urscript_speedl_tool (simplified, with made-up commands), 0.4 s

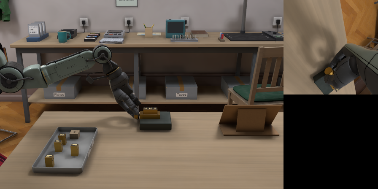R -28 506 1207, 60 57 -56, 2 69 72, 10, tips 19 35 148, 21 76 150, 8 52 86, -13 48 76. Base. Camera 550, 0 33 94, 100 1 0

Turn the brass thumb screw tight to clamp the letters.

speedl(in_tool([0.000, -0.005, -0.001, -0.57, 0.01, 0.45]), a=5)
rq_move(255)
set_thumb([0.000, 0.003, -0.001])
set_index([0.001, -0.002, -0.001])
set_middle([0.000, 0.002, -0.014])
set_ring([0.000, 0.000, -0.011])
set_base([0.000, 0.000, 0.000])
